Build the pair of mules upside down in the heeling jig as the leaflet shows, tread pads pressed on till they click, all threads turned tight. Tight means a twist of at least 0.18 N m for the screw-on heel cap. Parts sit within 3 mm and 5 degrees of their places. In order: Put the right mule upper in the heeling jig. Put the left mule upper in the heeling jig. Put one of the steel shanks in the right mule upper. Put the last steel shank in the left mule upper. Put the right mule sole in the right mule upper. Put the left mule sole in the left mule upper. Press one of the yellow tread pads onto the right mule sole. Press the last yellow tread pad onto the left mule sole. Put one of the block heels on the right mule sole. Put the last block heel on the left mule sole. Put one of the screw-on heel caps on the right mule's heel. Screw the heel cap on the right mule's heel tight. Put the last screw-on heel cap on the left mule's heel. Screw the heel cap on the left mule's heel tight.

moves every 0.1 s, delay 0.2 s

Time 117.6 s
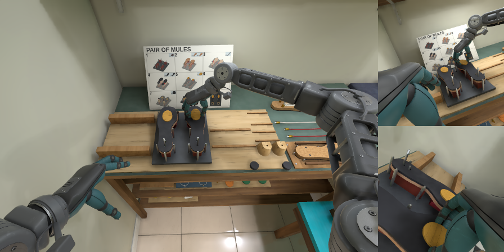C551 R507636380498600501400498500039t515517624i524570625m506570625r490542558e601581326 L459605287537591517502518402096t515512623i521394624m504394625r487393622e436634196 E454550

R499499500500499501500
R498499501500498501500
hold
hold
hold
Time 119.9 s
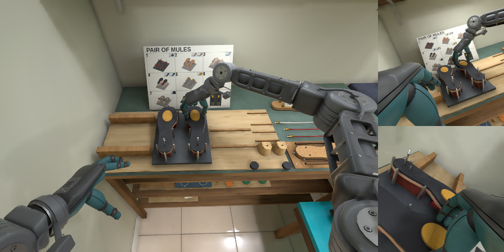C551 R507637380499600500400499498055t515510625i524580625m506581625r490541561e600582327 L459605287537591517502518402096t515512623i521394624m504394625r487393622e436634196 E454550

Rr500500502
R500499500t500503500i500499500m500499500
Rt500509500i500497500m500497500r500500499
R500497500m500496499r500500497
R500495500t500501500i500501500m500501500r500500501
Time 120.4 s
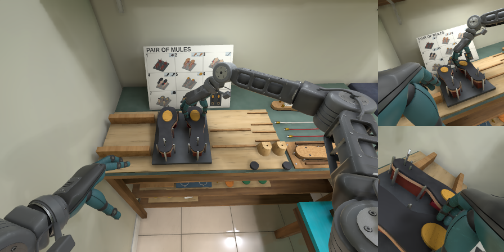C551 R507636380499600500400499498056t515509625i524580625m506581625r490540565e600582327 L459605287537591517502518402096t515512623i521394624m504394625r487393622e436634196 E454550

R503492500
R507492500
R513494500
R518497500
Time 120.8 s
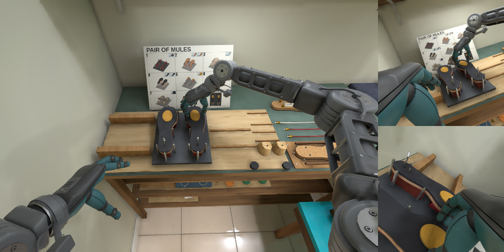C551 R507634380499600500400499498051t515514625i524580625m506580625r490540566e600581327 L459605287537591517502518402096t515512623i521394624m504394625r487393622e436634196 E454550

R518499500500500499500
R515500500
R510500501
hold
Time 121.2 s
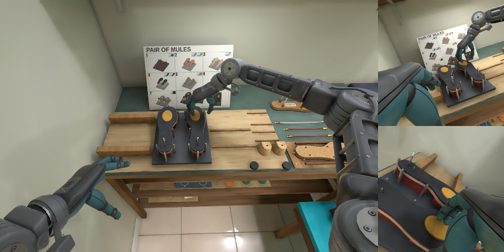C551 R514633380499600500400499498052t515513625i524580625m506581625r490540566e604579324 L459605287537591517502518402096t515512623i521394624m504394625r487393622e436634196 E454550

R501500500
hold
hold
R500504500500499500500
R500507500
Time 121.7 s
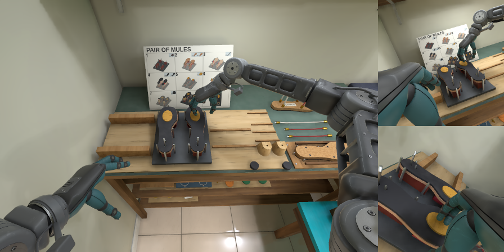C551 R516633380499600500400499498052t515513625i524580625m506581625r490540566e606579324 L459605287537591517502518402096t515512623i521394624m504394625r487393622e436634196 E454550

R500508500
R500508500
R500508500
R500512499
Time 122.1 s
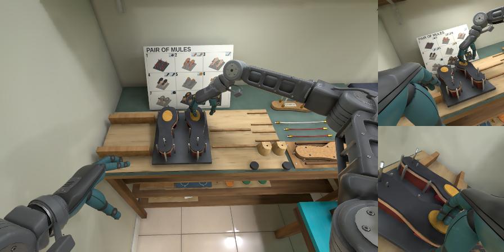C551 R516635380499600500400499497052t515513625i524580625m506580625r490540566e606579324 L459605287537591517502518402096t515512623i521394624m504394625r487393622e436634196 E454550

R501515499
R501517499i499503501m500503501
R502519499
R502520499m500505502
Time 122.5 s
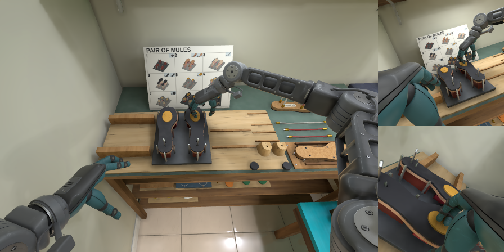C551 R515636380497600500400497497050t515513625i524578625m506578624r490540566e606579323 L459605287537591517502518402096t515512623i521394624m504394625r487393622e436634196 E454550

R502520498i498505501
R502520498i498506501m500506502
hold
Ri497507502m500508503
R502518498t500497500i497511502m500511503
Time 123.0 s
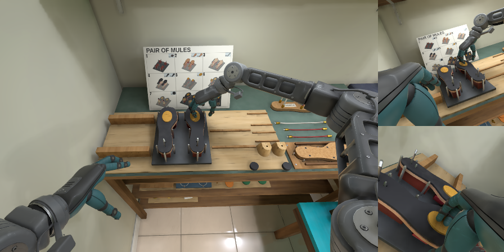C551 R515636380495600500400495496050t515513625i525578624m507578624r490540566e606580323 L459606287537591517502518402096t515512623i521394624m504394625r487393622e436634196 E454550

R502506498500500497500i497512502m500512503
R503495497501498499500t500498500i496512501m500512502
R509492493501492500500i497509499m500511501
R519492489502486501500i501498499m500502500
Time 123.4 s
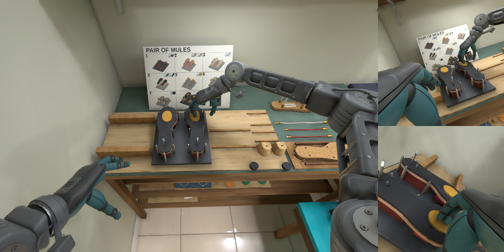C551 R516636380495600500400495496059t515511625i523586627m506583626r490540566e606579323 L459605287537591517502518402096t515512623i521394624m504394625r487393622e436634196 E454550

R530496485503480501500i502494499m500495499
R536500482503476501500i502494500m500493499
R539502479503473502500
R541503477503472503500i501499500
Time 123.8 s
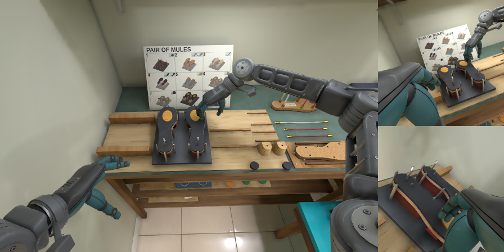C551 R525633375493600502404494473061t515510625i523585625m506587626r490540566e611577321 L459605287537591517502518402096t515512623i521394624m504394625r487393622e436634196 E454550

R543504477503471502500
R544505478503471502500
R543505478503471502500e514492488
R543505477503471502500e514493487
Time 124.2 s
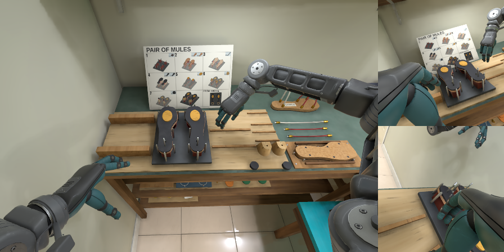C551 R540634367489599504420493441058t515510625i524583625m506584626r490540566e618572315 L459605287537591517502518402096t515512623i521394624m504394625r487393622e436634196 E454550

R543505477503471502500e514494486
R544505478503471502500e513490485
R543506478503471502500
R541506479503473502500
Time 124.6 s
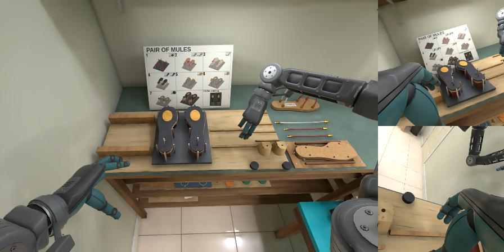C551 R560637356483599504456496410058t515510625i524584625m506584626r490540566e624568310 L459605287537591517502518402096t515512623i521394624m504394625r487393622e436634196 E454550

R535506483503477501500
R528506486502481501500
R519508490501487501500
R511509494500492500500
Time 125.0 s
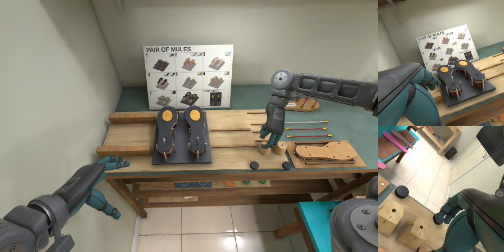C551 R576639348480598502491500400058t515510625i524584625m506584626r490540566e629563303 L459605287537591517502518402096t515512623i521394624m504394625r487393622e436634196 E454550

R505506498
hold
hold
hold
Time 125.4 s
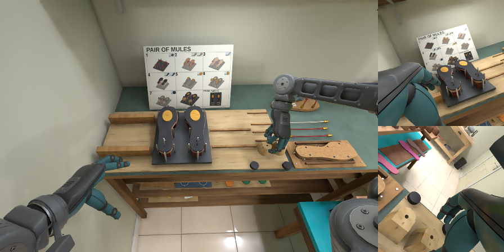C551 R580641346479598500502500400058t515510625i524584625m506584626r490540566e630562302 L459605287537591517502518402096t515512623i521394624m504394625r487393622e436634196 E454550

R500507501501500500500
R500513501
R501515501
R501514500
R500512500
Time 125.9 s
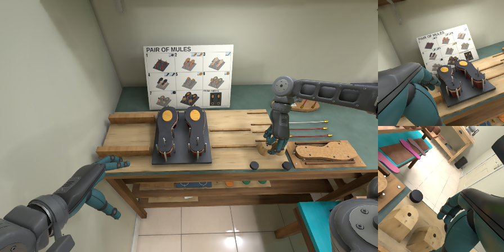C551 R580644346479598501502501400058t515510625i524584625m506584626r490540566e629562302 L459605287537591517502518402096t515512623i521394624m504394625r487393622e436634196 E454550

R500509500
R500506500
R500503500
R500501500
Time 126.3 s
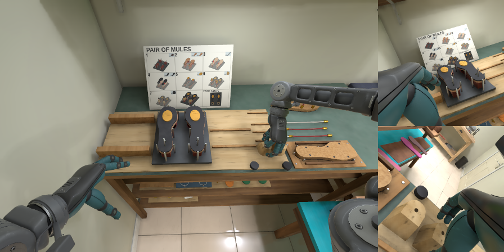C551 R580649346479598501502501400058t515510625i524584625m506584626r490540566e628564304 L459605287537591517502518402096t515512623i521394624m504394625r487393622e436634196 E454550

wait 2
Rt500504500i500495500m500495500
R500500500
Rt500504500i500495500m500495500
Rt500504500i500495500m500494500
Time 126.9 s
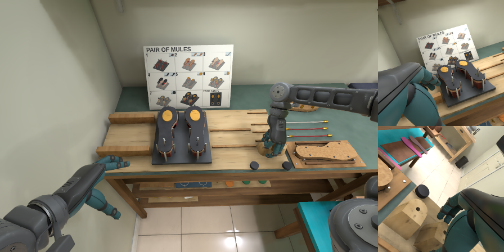C551 R580650346479598501502501400057t515511625i524583625m506583626r490540566e628564304 L459605287537591517502518402096t515512623i521394624m504394625r487393622e436634196 E454550

Rt500504500i500495500m500494500
Rt500504500i500495500m500494500
Rt500504500i500495500m500494500
Rt500504500i500495500m500494500
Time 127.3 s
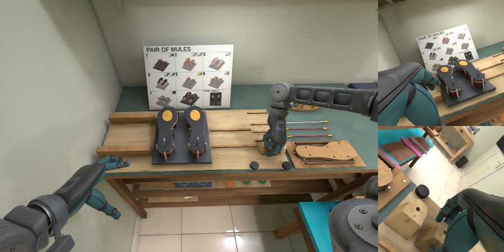C551 R580650346479598501502501400044t515516625i524576625m506575626r490540566e628564304 L459605287537591517502518402096t515512623i521394624m504394625r487393622e436634196 E454550

Rt500500499i500495500m500500499
Rt500505499i500498500m500497499
Rt501514498i499496499m500494498r500500498
Rt502522496i499493498m500490497r500500497
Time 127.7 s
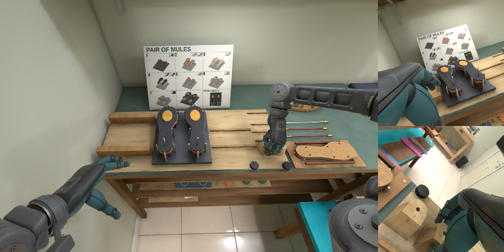C551 R580650346479598501502501400039t515517625i524571626m506571626r490540566e628564304 L459605287537591517502518402096t515512623i521394624m504394625r487393622e436634196 E454550

R500498500t502522496i499491498
R500494500t501522495i499490497m499488496r500500497
R499487500r500500497
R496479500
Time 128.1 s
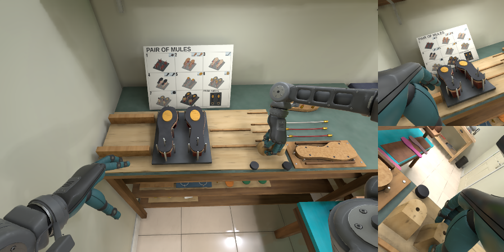C551 R581650346479598501502501400036t515520624i524571625m507571625r490541564e628564304 L459605287537591517502518402096t515512623i521394624m504394625r487393622e436634196 E454550

R487473499r500500497
R475470498
R463471498r500501497
R455473498
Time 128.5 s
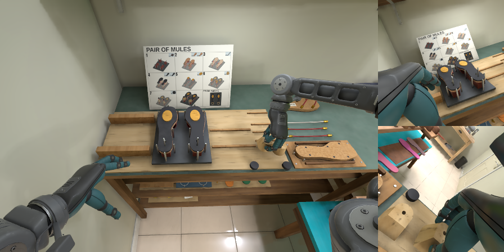C551 R577640346479598501502501400036t515520625i524570625m505571625r490541560e629562302 L459605287537591517502518402096t515512623i521394624m504394625r487393622e436634196 E454550

R449476497
R447479497i498491498r500501498
R446481497
R447482497
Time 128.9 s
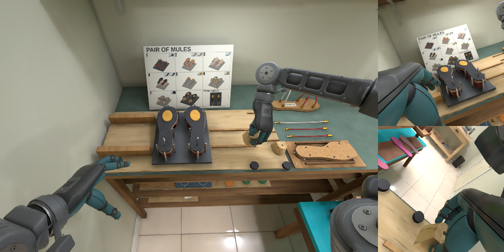C551 R558629345479598501502501400036t515520624i524570625m505571625r490542557e625565307 L459605287537591517502518402096t515512623i521394624m504394625r487393622e436634196 E454550

R447483497
R446483497
R445483497
R446483497e461511523
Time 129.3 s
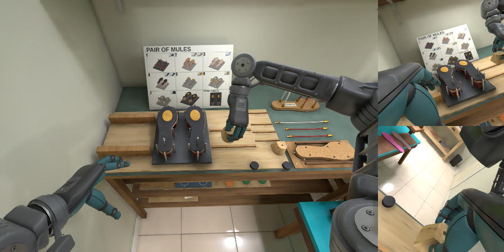C551 R538622344480598501502501400036t515520624i523570625m505571625r490542556e615573318 L459605287537591517502517402096t515512623i521394624m504394625r487393622e436634196 E454550

R446483497e457510521
R447482497500501500500e455507519
R446484497
R446483497
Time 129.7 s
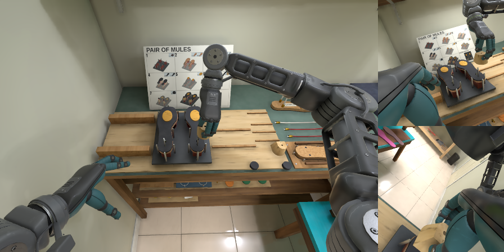C551 R512614342479598500502501400036t515520624i523570625m505571625r490542556e598579328 L459605287537591517502518402096t515512623i521394624m504394625r487393622e436634196 E454550

R447486497
R448492497
R456503497
R470516498t500521495r499501500
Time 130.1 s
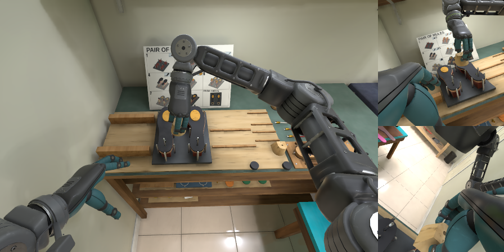C551 R489608341480598500501500400036t515520624i523570625m505571625r490542556e577581334 L459605287537591517502517402096t515512623i521394624m504394625r487393622e436634196 E454550

R485523499
R495521500
R500514500
hold
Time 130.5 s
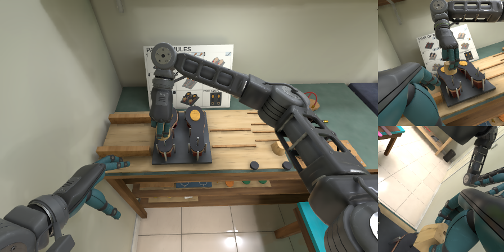C551 R478614341480598500501500400036t515520624i523570625m505571625r489543556e564583335 L459605287537591517502517402096t515512623i521394624m504394625r487393622e436634196 E454550

hold
R500500500
hold
R500502501500498500500e500497500
R500505501500496499500
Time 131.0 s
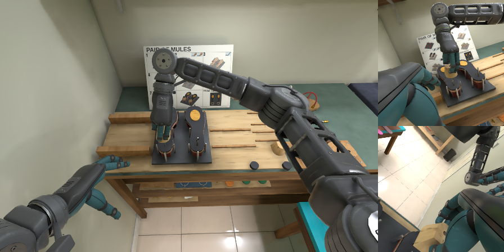C551 R478617341479598500501500400036t515520624i523570625m505571625r489543556e565585334 L459605287537591517502518402096t515512623i521394624m504394625r487393622e436634196 E454550

R500505501499495499500
R499503501
R500501501
hold
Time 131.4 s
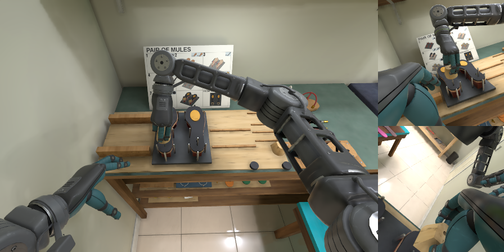C551 R478618341480598499505500400036t515520624i523570625m505571625r489543556e563585334 L459605287537591517502518402096t515512623i521394624m504394625r487393622e436634196 E454550

hold
R500501500501500499500
R500502500
R500503500
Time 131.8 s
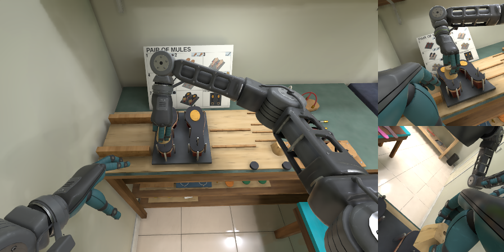C551 R478619341480598498506499400036t515520624i523570625m505571625r489543556e563585334 L459605287537591517502518402096t515512623i521394624m504394625r487393622e436634196 E454550

R500503500
R500503500
R500503500
R500503500
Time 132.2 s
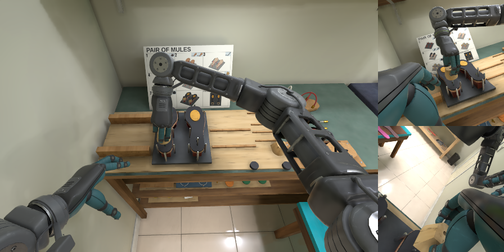C551 R478620341481598499506500400036t515520624i523570625m505571625r489543556e563585334 L459605287537591517502518402096t515512623i521394624m504394625r487393622e436634196 E454550

hold
hold
hold
R500504500
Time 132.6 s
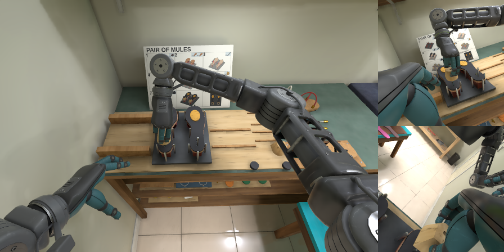C551 R478621341481598499506500400036t515520624i523570625m505571625r489543556e563585334 L459605287537591517502518402096t515512623i521394624m504394625r487393622e436634196 E454550

R500509500t499521495m501489497
R500513500
R500513500
R500512500
R500511500
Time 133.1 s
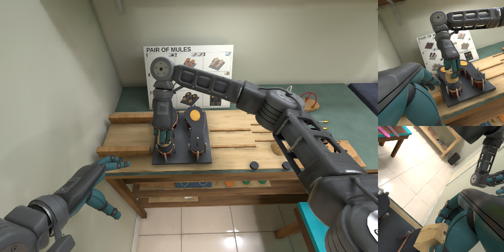C551 R478624341481598499506500400036t513520624i523570625m506571626r489543556e563587334 L459605287537591517502518402096t515512623i521394624m504394625r487393622e436634196 E454550

R500510500t502521495m500488496
R500508500500500501500
R500506500
R500505500
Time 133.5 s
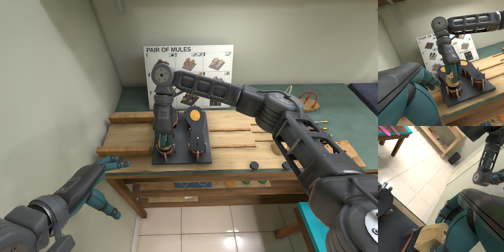C551 R478629341481598499506500400036t513520624i523570625m506572626r489543556e563589334 L459605287537591517502518402096t515512623i521394624m504394625r487393622e436634196 E454550

R500505500t503521495
R500505500
hold
hold
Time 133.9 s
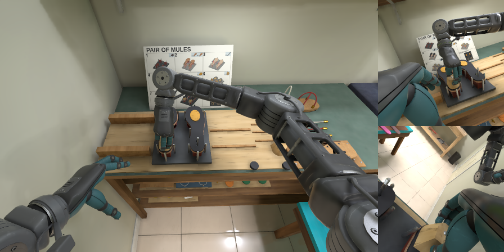C551 R478632341480598499506500400036t513520624i524570625m507572626r489543556e563589333 L459605287537591517502518402096t515512623i521394624m504394625r487393622e436634196 E454550

Rt502516497i499493499m500491497
Rt500505499i500498500m500497499
Rt500499500i500501500m500501500
Rt500497500i500503500m500503500
Rt500495500i500505500m500505500
Rt501490500i500512500m500513499r500498504
Rt501492500i500510500m500510500r501497506
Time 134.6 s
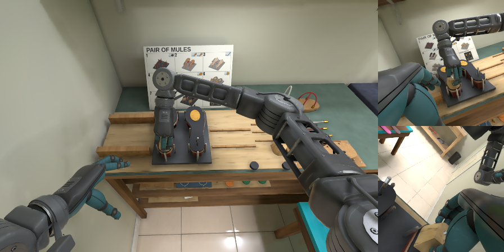C551 R478632341480598499506500400040t514518624i524572625m507573626r489543556e564590333 L459605287537591517502518402096t515512623i521394624m504394625r487393622e436634196 E454550

Rt501496500m500506500r501497507
Rr500499506
Rt500501500m500499500r500500504
hold
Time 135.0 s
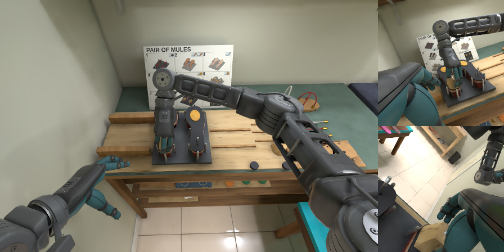C551 R478632341480598499506500400059t515509624i524583625m507584626r490540561e564590333 L459605287537591517502518402096t515512623i521394624m504394625r487393622e436634196 E454550

Rr500500501
Rr500500501
R500499500
R500498500
R500494500
R501489500
